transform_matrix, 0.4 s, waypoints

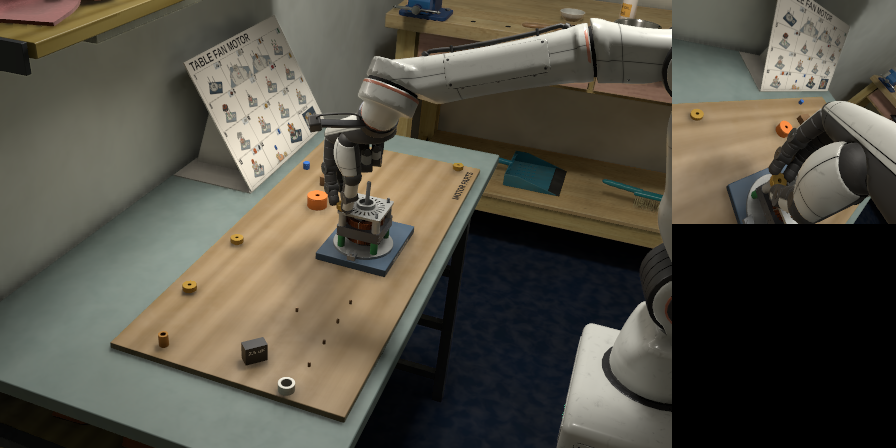R 631 -6 131, 1 -1 -100, 63 -78 1, 11, tips 19 50 176, 33 80 178, 8 84 178, -14 61 80, -31 59 72. Base. Camera 213 1103 766, 31 -81 -50, -92 -38 4
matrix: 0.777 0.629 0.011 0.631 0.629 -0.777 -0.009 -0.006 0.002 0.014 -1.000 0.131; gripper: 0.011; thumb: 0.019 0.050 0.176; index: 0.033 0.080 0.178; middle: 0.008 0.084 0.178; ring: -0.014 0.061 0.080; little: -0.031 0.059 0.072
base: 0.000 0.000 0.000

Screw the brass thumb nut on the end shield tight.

matrix: 0.779 0.627 0.010 0.631 0.627 -0.779 -0.009 -0.006 0.002 0.013 -1.000 0.130; gripper: 0.000; thumb: 0.031 0.076 0.167; index: 0.031 0.068 0.173; middle: 0.008 0.071 0.172; ring: -0.015 0.061 0.080; little: -0.030 0.059 0.072
base: 0.000 0.000 0.001
